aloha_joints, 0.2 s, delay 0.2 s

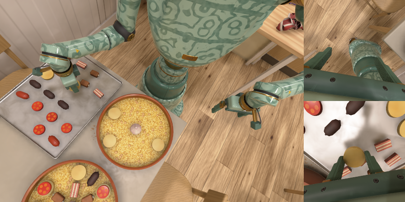R joints 0 2 41 110 132 138 -38, 264 -454 825, 1 0 -100, -81 -58 0, 51. L joints 32 52 -60 128 87 -114 103, 301 217 890, -1 -1 -100, 0 -100 1, 110. Torso joints 401. Base. Camera 554 -181 1518, -36 10 -93, -12 98 15
[0.567, 0.902, -1.039, 2.240, 1.526, -1.992, 1.794, 1.00, 0.004, 0.033, 0.720, 1.927, 2.299, 2.414, -0.667, 0.46, 0.401, 0.000, 0.000, 0.000]

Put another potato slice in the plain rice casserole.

[0.566, 0.903, -1.038, 2.240, 1.525, -1.990, 1.793, 1.00, -0.051, -0.055, 0.444, 2.084, 2.143, 2.537, -0.579, 0.44, 0.401, 0.000, 0.000, 0.000]
